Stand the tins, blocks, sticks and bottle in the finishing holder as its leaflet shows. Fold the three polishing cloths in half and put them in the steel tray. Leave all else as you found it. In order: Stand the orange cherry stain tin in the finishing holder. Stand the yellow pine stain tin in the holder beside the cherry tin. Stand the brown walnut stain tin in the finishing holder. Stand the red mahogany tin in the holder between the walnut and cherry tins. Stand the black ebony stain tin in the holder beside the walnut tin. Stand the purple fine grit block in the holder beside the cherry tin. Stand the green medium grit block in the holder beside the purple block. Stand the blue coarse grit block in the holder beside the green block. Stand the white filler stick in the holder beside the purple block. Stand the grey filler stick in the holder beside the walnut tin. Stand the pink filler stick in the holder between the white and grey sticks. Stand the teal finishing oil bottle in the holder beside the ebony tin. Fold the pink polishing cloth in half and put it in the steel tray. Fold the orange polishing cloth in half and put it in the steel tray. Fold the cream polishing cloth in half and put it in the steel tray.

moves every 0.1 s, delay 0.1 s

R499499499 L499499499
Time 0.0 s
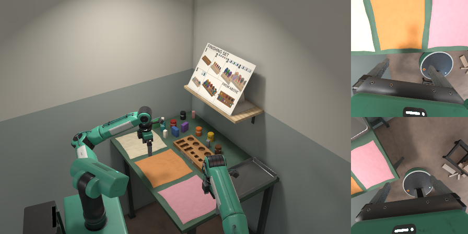C533 R536764494500600500532500405110e545723403 L457772599499600499533500406110e373757593

B500503499
B502510495
B504521489
B505532484
B506541480
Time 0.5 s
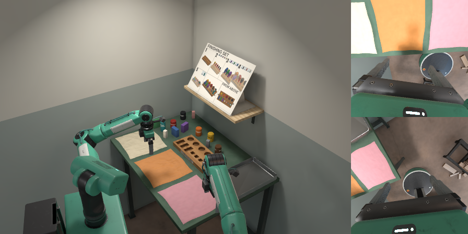C533 R536764497500600500530500405110e543723406 L459772603499600500531500405110e375757598

B508549477
B510555473
L500498498 B511561470
B512564469
B512566468
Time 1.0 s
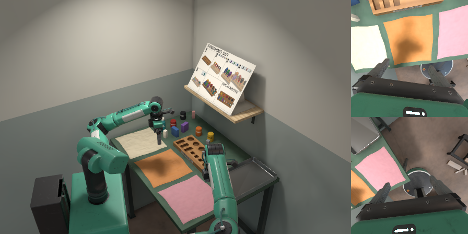C533 R538764516500600500520499402110e535723425 L473772630499600499520499402110e389757635

R499499498 B512565467
B511563468
B510559471
B509555474
B508547477
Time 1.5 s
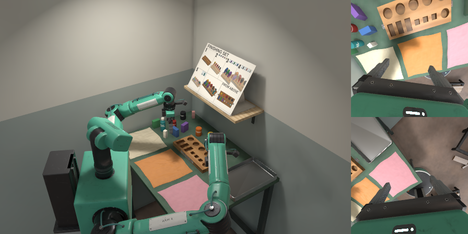C533 R541764533500600499509499400110e530723440 L489772653499600499510499401110e404756664

B507538481
B505528486
B503519491
hold
hold
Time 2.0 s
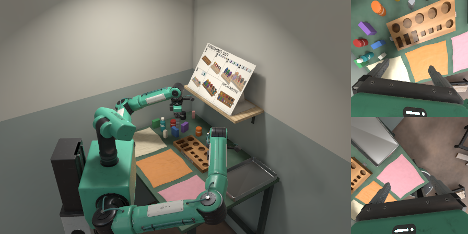C533 R544764542500600499504499400110e527723452 L498772665499600499505499400110e416756682

hold
hold
hold
hold
hold
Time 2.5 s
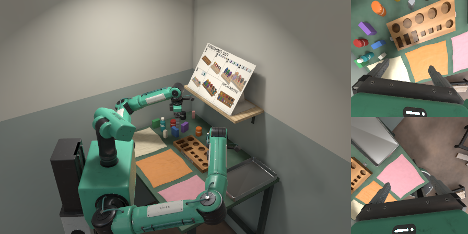C533 R544764542500600499504499400110e527723452 L498772664499600499505499400110e416757683

hold
L501503502501497498496
L503509507502494496487
L505516512502491493500
L506519514503489491492e489514497
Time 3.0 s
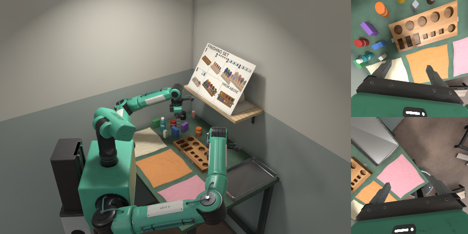C533 R544764542500600500504499400110e527723452 L500776668505600502513501401097e413759682

L507520515503488491500
L508519516503488491492
L507520516503487491500
L507520516503487491492e489516496
L507520516503488491500
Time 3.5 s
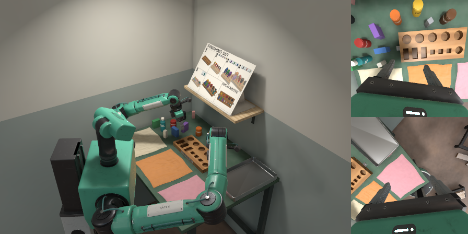C533 R544764542500600500504499400110e527723452 L503787675518598509533503406073e408765681

L507519516503488490494
L506518514503489491500
L505516512503490493497
L504511509503492495500e497508498
L502507506502495496500
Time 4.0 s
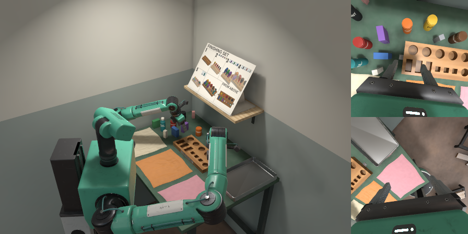C533 R544764542500600500504499400110e527723452 L507797684529594519552501415064e402771679

L501502503
L500500500500499499500
L499499499
hold
hold
hold
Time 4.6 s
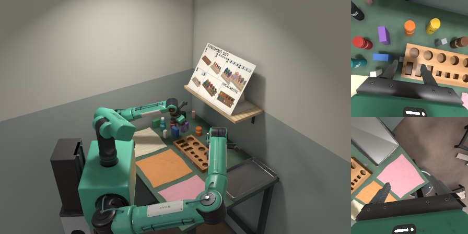C533 R544764542500600499504499400110e527723452 L508799685531593521555500416064e401774678

L499498499
L498497498
hold
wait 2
L504501504
L510504509
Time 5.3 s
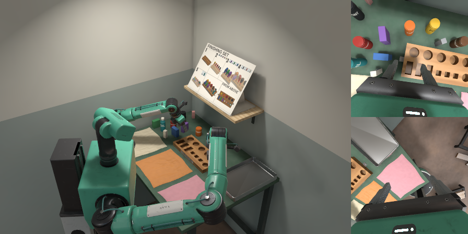C533 R544764542500600499504499400110e527723452 L507798685531593521555500416064e401774678

L517507514
L521509517
L522510519
L522510519
L522510519
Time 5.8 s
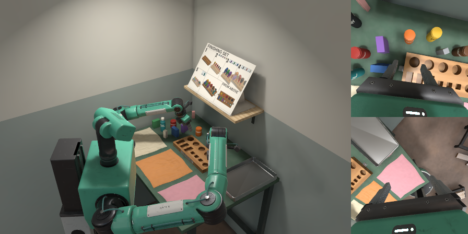C533 R544764542500600499504499400110e527723452 L517803693531593521555500416064e408768680

L522509518
L522509519500501499500
L522510518500501499497
L519514516
L516517513
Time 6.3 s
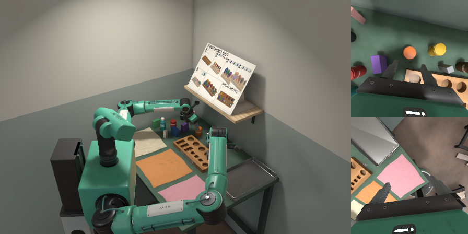C533 R544764542500600499504499400110e527723452 L529809704531593520554500416061e419759683

L512520509
L509520506
L505517503
L503511502
L501504500
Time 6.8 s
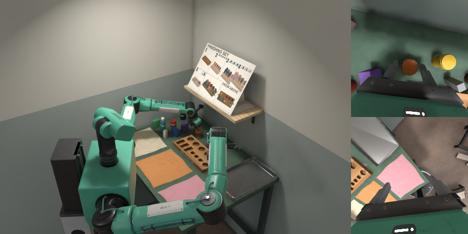C533 R544764542500600499504499400110e527723452 L536820709531593520554500416061e428751683

hold
hold
L499498499500500500494
hold
L499499499
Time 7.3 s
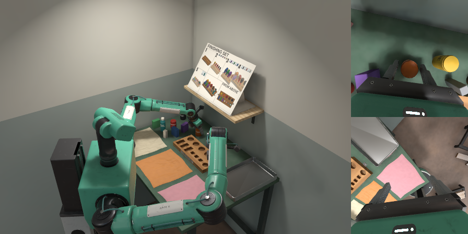C533 R544764542500600499504499400110e527723452 L536821709531593520554500416055e428751683

L498499499501500500494
hold
L499498499500500499494
hold
L499498499500500500494
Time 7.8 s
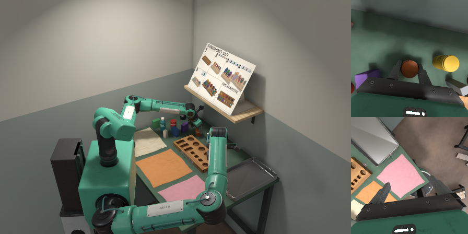C533 R544764542500600499504499400110e527723452 L536821709532592521554500416043e428751683

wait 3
L499498499500500500494
hold
hold
L499491499
L499483498
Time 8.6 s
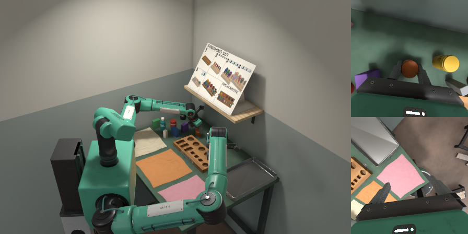C533 R544764542500600499504499400110e527723452 L536821709531593521554500416041e428751683

L498477495
L497475491500499500500
L496481483
L495490475
L494496469
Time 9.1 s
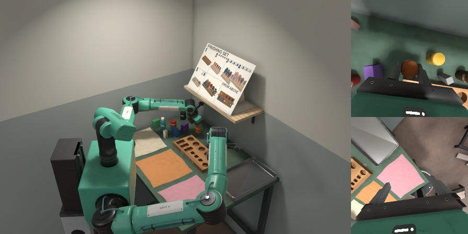C533 R544764542500600499504499400110e527723452 L535811703531593521555500417041e425753683

L494497467
L494499467
L493499467
L493499467
L493499467
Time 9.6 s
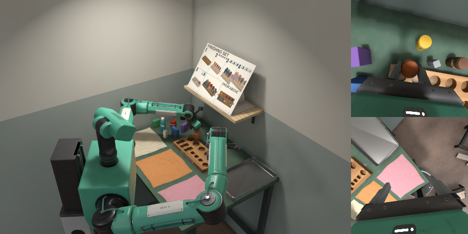C533 R544764542500600499504499400110e527723452 L532811687531593521555500417041e422756683

L494499470
L495499474
L496502483
L498505492
L499504497
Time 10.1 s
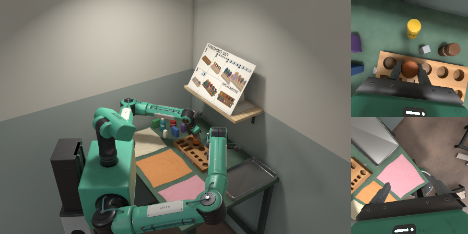C533 R544764542500600500504499400110e527723452 L530812675531593521555500417041e422756683

hold
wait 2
L498499499
L497499500
L497500500
L498500499
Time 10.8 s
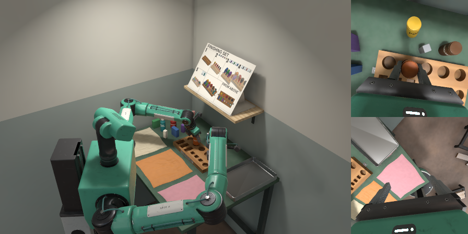C533 R544764542500600499504499400110e527723452 L530814675531593521555500416041e422757683

L499502499
L499502499
L499503499
L499503499
L499504499
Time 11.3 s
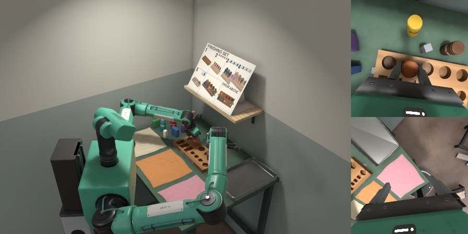C533 R544764542500600499504499400110e527723452 L530815675531593521555500417041e422757683

L499503499
L499503499
L499503499
L499504499
L499504499
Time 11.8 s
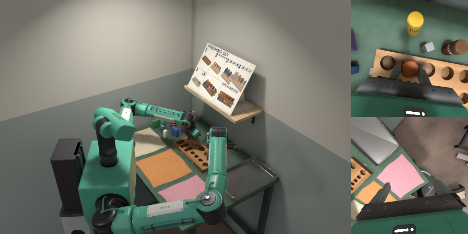C533 R544764542500600499504499400110e527723452 L530818675531593521555500417041e422756683

L498504499
L498503499
hold
L499499499
L499499499500500500500
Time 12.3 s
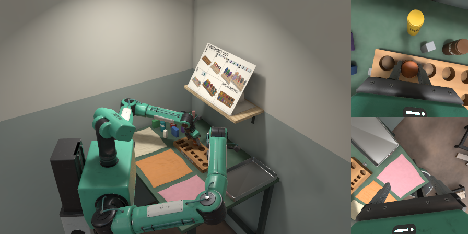C533 R544764542500600500504500400110e527723452 L530819675532592521555500416041e422756683

hold
hold
hold
hold
L498499499500500500511
hold
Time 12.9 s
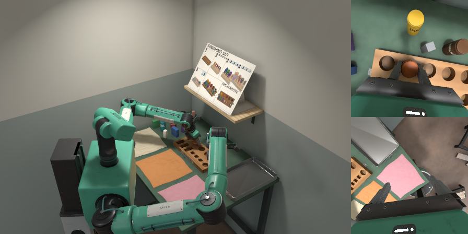C533 R544764542500600499504499400110e527723452 L530819675532592521555500416041e422757683

hold
hold
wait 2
L499490499
L500482500
L502476501
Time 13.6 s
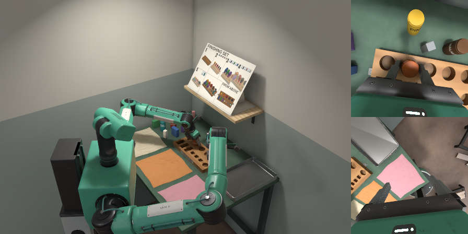C533 R544764542500600499504499400110e527723452 L530818675532593521555500416052e422757683

L506476504500500501500
L514483509
L521491514500501500503
L525497517
L526499518500500500505
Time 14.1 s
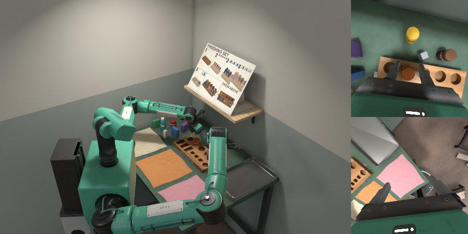C533 R544764542500600500504499400110e527723452 L535809679531593520554500416052e427751683

L527499518
L527501518500500500506
L523506516
L519512513
L514518509
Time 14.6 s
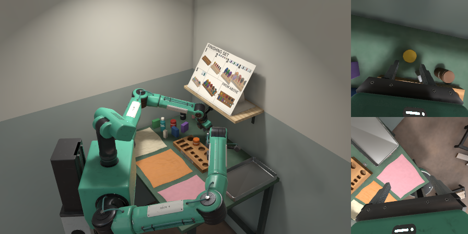C533 R544764542500600499504499400110e527723452 L550811689530593520554500416058e442738681

L510521506e523490493
L506517503e520489493
L503511502e516491494
hold
L499500500
